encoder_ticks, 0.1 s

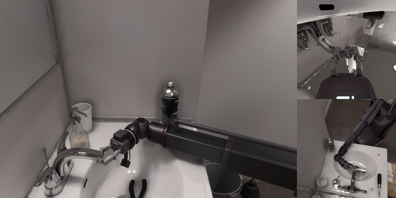R joints -21 177 173 -90 80 90, 787 488 925, -19 98 0, -98 -19 0, 29. Torso joints 425. Camera 272 774 1423, 65 -60 -46, -68 -73 0
1810,177,173,1026,2961,3073,29,425

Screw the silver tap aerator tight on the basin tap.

1804,169,166,1028,2910,3075,28,425
